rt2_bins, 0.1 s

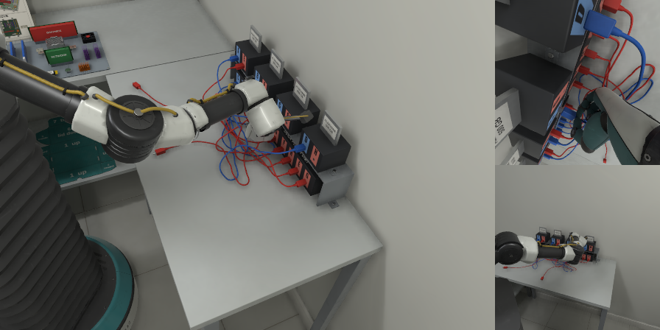R 443 -638 120, 91 37 -17, -13 -13 -98, 0, tips 17 39 106, 19 54 108, 7 45 63, -10 43 56, -22 42 51. Base. Camera -371 -809 825, 65 16 -75, 30 -95 6

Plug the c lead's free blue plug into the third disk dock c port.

0 128 127 129 129 128 128 255 128 128 128 128 128 128 128 128 128 128 128 128 128 128 128 128 128 128
